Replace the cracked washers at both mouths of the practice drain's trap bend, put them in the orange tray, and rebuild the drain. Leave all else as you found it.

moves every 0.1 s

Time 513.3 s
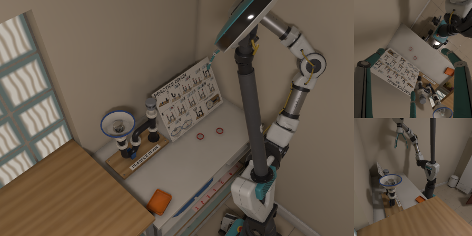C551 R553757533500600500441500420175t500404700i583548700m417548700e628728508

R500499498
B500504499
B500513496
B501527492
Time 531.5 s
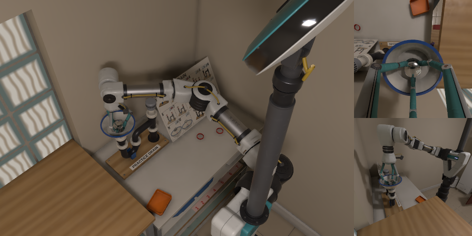C551 R428804488501600500404500472032t500477698i519510698m480512699e519742477

R501492499t500516495i478491492m522485491
R501491498t500518494i476489491m525484490
R501493497
R500494498i478489492m526484490
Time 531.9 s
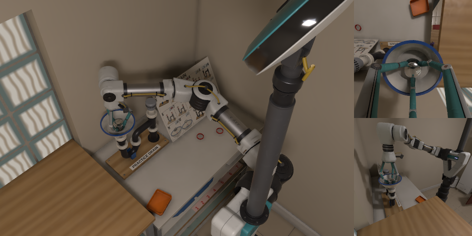C551 R428802488500600500404500472032t500478698i518511698m479512699e519741476

R500494498
R500492498
R501492498
R501492498
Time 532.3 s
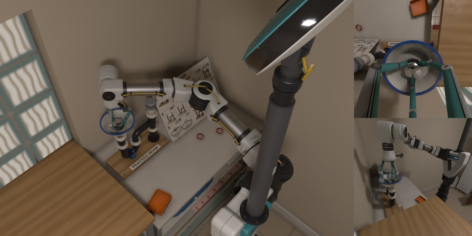C551 R428800488500600500404500472032t500478698i518511698m479512699e519740476

R501493498
R500493498
R500493498
R500494498
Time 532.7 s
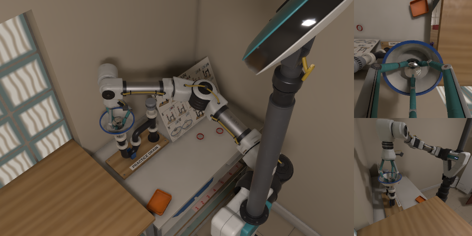C551 R428799488500600500404500472032t500478698i518511698m479512699e519739475

R501495498
hold
Rt500517495i478488492m527484489
hold
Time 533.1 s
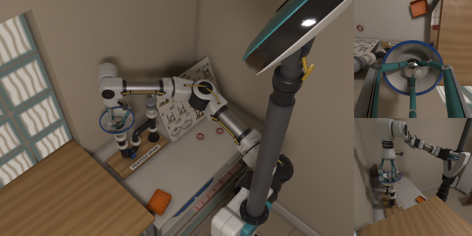C551 R428798488500600500404500472031t500478698i518511698m479512699e519739475

hold
R500485497e497492493
R500475495
R500471486
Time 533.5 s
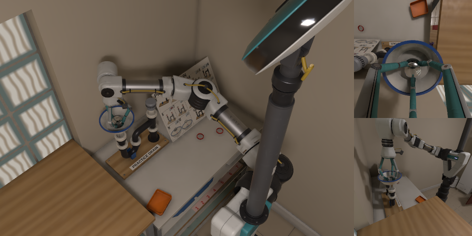C551 R428794488500600500404500472031t500478698i518511698m479512699e518737474

R500479474
R498491461
R497502450
R497509444e498501498
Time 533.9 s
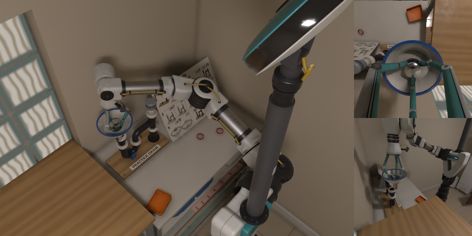C551 R427790477500600500404500472031t500478698i518511698m479512699e518734473

R497512441e497500496
R497512441e493499493
R497512440
R497512440
